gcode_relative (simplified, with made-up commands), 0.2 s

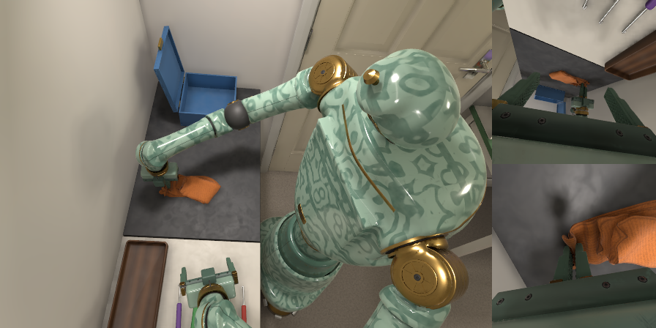R 541 -248 20, -4 1 -100, -98 18 5, 7. L 446 88 156, 1 -67 -75, 100 0 0, 110. Base. Camera 449 251 1007, -18 -47 -87, -97 22 8

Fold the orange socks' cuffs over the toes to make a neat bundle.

T1 G91 G1 X-14.3 Y3.7 Z24.4 A-0.9 B-3.5 C-1.3 S5.6
